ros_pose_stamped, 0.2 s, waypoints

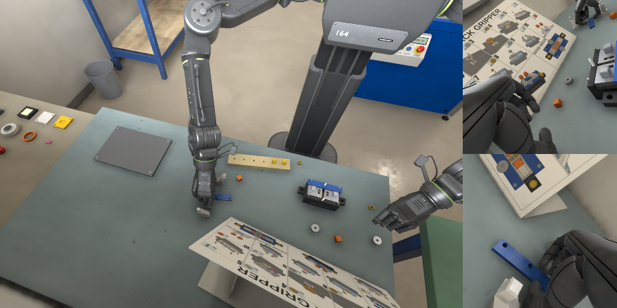R 606 -314 1, 0 0 -100, 97 24 0, 12, tips 14 22 91, 15 57 91, 5 37 62, -8 34 56, -18 33 50. L 564 131 80, 13 -18 -98, -68 70 -22, 13, tips 14 -21 91, 14 -58 91, 5 -37 63, -8 -34 55, -18 -33 50. Base. Camera 855 -162 677, -52 -17 -84, -30 95 -1
right_pose: {position: {x: 0.6063, y: -0.3142, z: 0.0014}, orientation: {x: -0.616, y: -0.788, z: 0.000, w: 0.001}}
right_gripper: {position: 0.0118}
right_thumb: {thumb_x: 0.0145, thumb_y: 0.0224, thumb_z: 0.0906}
right_index: {index_x: 0.0146, index_y: 0.0570, index_z: 0.0913}
right_middle: {middle_x: 0.0052, middle_y: 0.0367, middle_z: 0.0621}
right_ring: {ring_x: -0.0082, ring_y: 0.0339, ring_z: 0.0557}
right_little: {little_x: -0.0180, little_y: 0.0331, little_z: 0.0503}
left_pose: {position: {x: 0.5640, y: 0.1309, z: 0.0798}, orientation: {x: -0.375, y: 0.920, z: -0.109, w: 0.024}}
left_gripper: {position: 0.0132}
left_thumb: {thumb_x: 0.0140, thumb_y: -0.0212, thumb_z: 0.0908}
left_index: {index_x: 0.0144, index_y: -0.0576, index_z: 0.0913}
left_middle: {middle_x: 0.0053, middle_y: -0.0365, middle_z: 0.0626}
left_ring: {ring_x: -0.0081, ring_y: -0.0338, ring_z: 0.0554}
left_little: {little_x: -0.0179, little_y: -0.0328, little_z: 0.0499}
base: {forward: 0.0000, left: 0.0000, turn_left: 0.000}

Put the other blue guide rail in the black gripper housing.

right_pose: {position: {x: 0.6067, y: -0.3141, z: -0.0036}, orientation: {x: -0.616, y: -0.788, z: 0.000, w: 0.000}}
right_gripper: {position: 0.0117}
right_thumb: {thumb_x: 0.0145, thumb_y: 0.0223, thumb_z: 0.0907}
right_index: {index_x: 0.0146, index_y: 0.0571, index_z: 0.0914}
right_middle: {middle_x: 0.0052, middle_y: 0.0369, middle_z: 0.0617}
right_ring: {ring_x: -0.0080, ring_y: 0.0339, ring_z: 0.0553}
right_little: {little_x: -0.0178, little_y: 0.0331, little_z: 0.0504}
left_pose: {position: {x: 0.5640, y: 0.1308, z: 0.0798}, orientation: {x: -0.375, y: 0.920, z: -0.109, w: 0.023}}
left_thumb: {thumb_x: 0.0136, thumb_y: -0.0209, thumb_z: 0.0900}
left_index: {index_x: 0.0143, index_y: -0.0568, index_z: 0.0914}
left_middle: {middle_x: 0.0053, middle_y: -0.0366, middle_z: 0.0629}
left_ring: {ring_x: -0.0082, ring_y: -0.0343, ring_z: 0.0549}
left_little: {little_x: -0.0173, little_y: -0.0323, little_z: 0.0500}
base: {forward: 0.0001, left: 0.0000, turn_left: 0.000}
